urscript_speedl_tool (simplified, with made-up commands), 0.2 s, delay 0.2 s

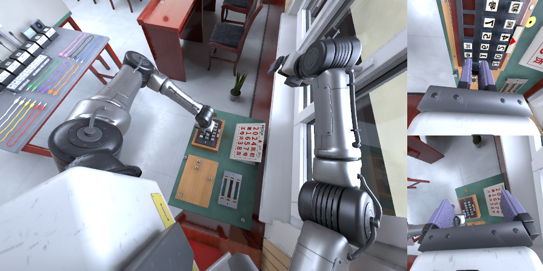R 286 358 372, 5 82 57, 91 19 -36, 94. L 6 730 325, 0 100 0, 92 0 -38, 16. Base. Head 57 68. Camera 875, 0 93 37, 100 0 0

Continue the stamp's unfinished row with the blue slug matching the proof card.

right: speedl(in_tool([0.000, 0.000, 0.000, 0.00, 0.00, 0.00]), a=5)
right: rq_move(0)
left: speedl(in_tool([0.051, -0.015, 0.080, 0.00, 0.00, -0.11]), a=5)
left: rq_move(236)
set_base([0.000, 0.000, 0.00])
set_head([0.00, 0.00])
